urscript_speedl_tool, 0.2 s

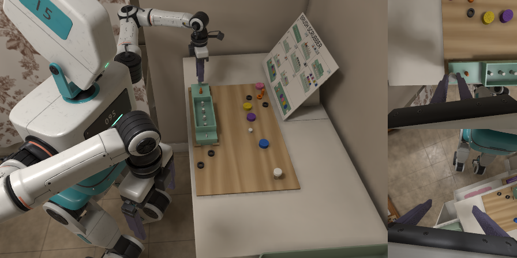R -103 642 349, 0 100 0, 42 0 91, 128. L 8 833 1092, 0 100 0, 19 0 -98, 26. Base. Camera 926, -2 73 68, 100 2 0

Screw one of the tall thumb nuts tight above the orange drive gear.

speedl(in_tool([0.000, 0.000, 0.000, 0.00, 0.00, 0.00]), a=5) # right
rq_move(0) # right
speedl(in_tool([0.001, -0.002, 0.000, 0.00, 0.01, 2.02]), a=5) # left
rq_move(254) # left
set_base([0.000, 0.000, 0.00])
